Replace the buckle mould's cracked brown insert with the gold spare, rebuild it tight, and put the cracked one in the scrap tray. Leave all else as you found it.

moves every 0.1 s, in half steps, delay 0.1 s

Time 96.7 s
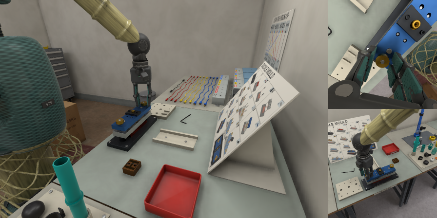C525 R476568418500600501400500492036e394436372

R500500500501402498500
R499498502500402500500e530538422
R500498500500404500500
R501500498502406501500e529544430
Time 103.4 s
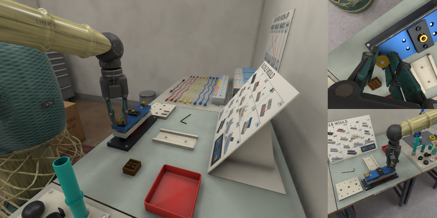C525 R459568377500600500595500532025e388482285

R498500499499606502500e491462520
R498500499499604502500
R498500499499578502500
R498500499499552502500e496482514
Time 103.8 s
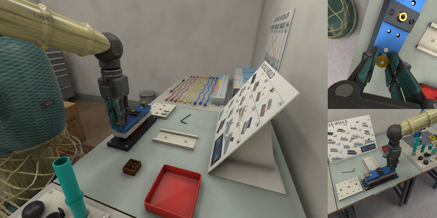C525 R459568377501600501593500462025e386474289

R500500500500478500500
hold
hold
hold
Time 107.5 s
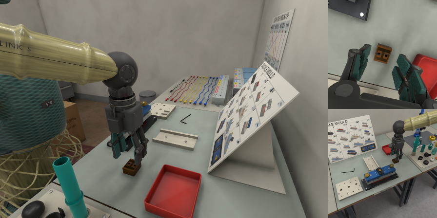C525 R473579344500600500593500463053e380487277

R500538500
R499528502e506516496
R499518502
R500510500
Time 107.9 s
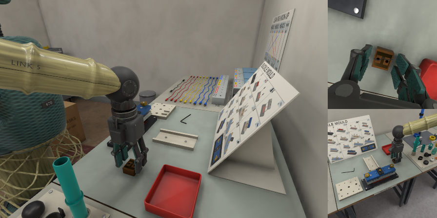C525 R473587344500600500593500463053e382490276

hold
hold
R499498502500500500460
R499498502500500500460
R499500502500500500460
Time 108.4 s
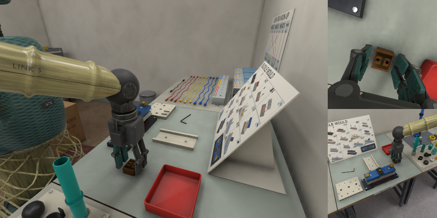C525 R473588344500600500593500463053e383491276

R500500500500500500462
R500500500
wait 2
R500490500
R503478499
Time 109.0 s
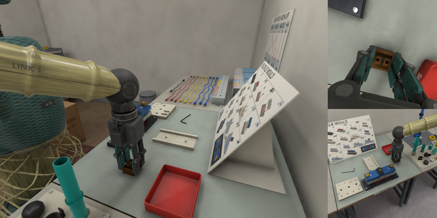C525 R473587344500600500593500463037e383490276

R521458487
R540444474e500492504
R563446458e510498507
R577458445e521502512
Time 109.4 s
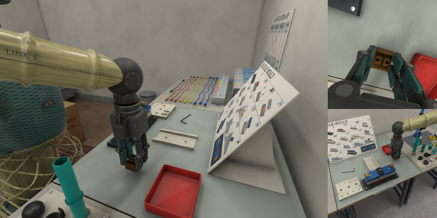C525 R478580341500600500593500463037e382489277

R585468442e530506516
R582476444e533508519
R569482452e529508517
R556486462
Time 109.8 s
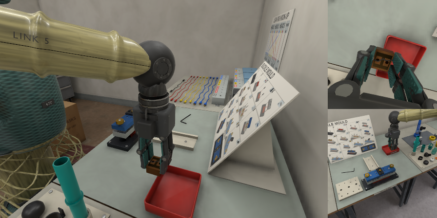C525 R495572328499600501593501463037e388490280

R539492471
R523494484
R509496495
hold
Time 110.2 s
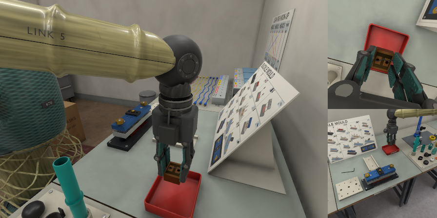C525 R504570321499600500593501463037e393491283

R500498500
hold
R499500502
R499514502
R499532502
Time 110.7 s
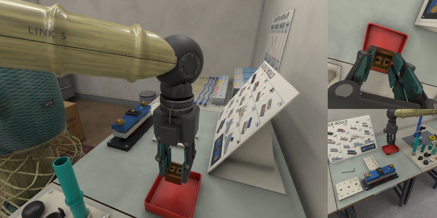C525 R505571321500600500593500463037e393491283

R498550504e508526492
R500556504
R500548504501498498500
R498532504
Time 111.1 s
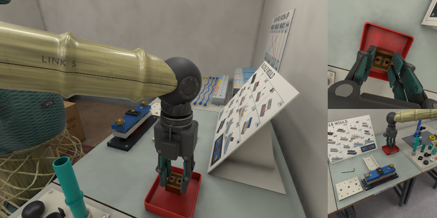C525 R505581322500600500593500462037e395496282

R497520501
R500514500
hold
hold
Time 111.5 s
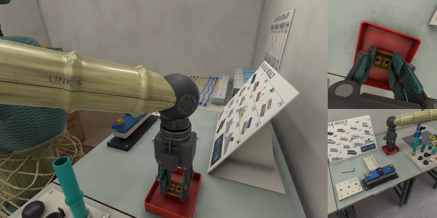C525 R505586322500600500593500463037e396498282

R500498500
hold
hold
hold
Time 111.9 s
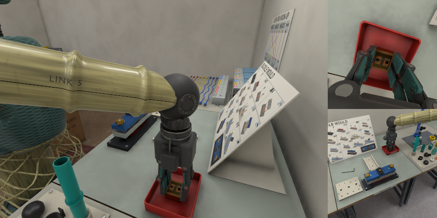C525 R505586322500600500593500463037e396497282

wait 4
R499498502500500500514
hold
hold
R500500500
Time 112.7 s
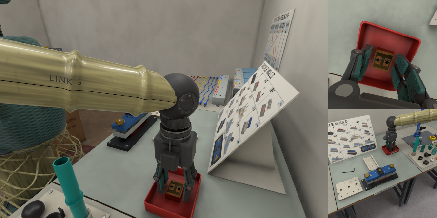C525 R504586322500600500593500463052e396497282

R500498500
R500492500
R499484502
R501470503
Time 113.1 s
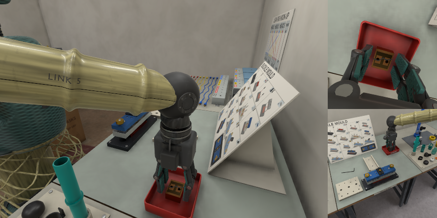C525 R504585322500600501593500463052e396497282

R499454502500500500540
R490432502500500500540e482472501
R481412504500500500540e473466497
R474398508498500499540e468458499
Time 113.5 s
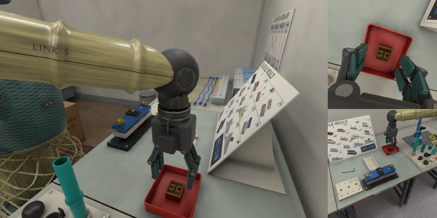C525 R503573322501600501593500463082e393493282

R472394509499500502519e467456501
R469394510e467460501
R470400509e469462501
R475416506e474468504
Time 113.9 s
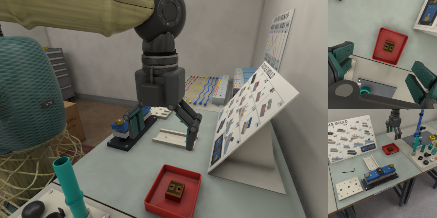C525 R497550324501600500593500463112e386483282

R482432507e481474504
R487454505
R492474503
R497490501
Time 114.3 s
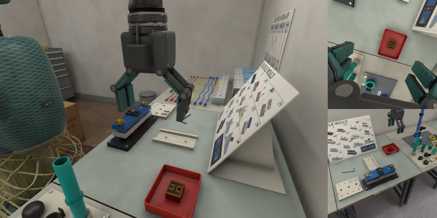C525 R493537325500600500593500463112e381478283

R499496502
hold
hold
hold
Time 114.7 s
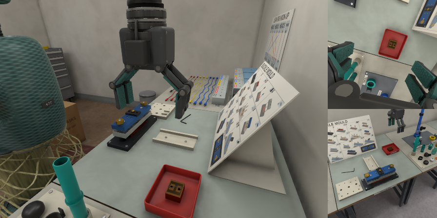C525 R492536325500600500593500463112e380477283

hold
R500500500
hold
hold
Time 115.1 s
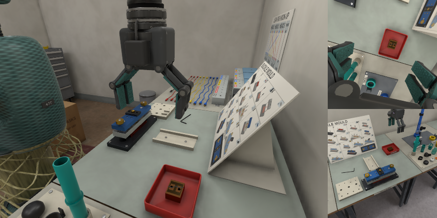C525 R492536325500600500593500463112e380477283

done
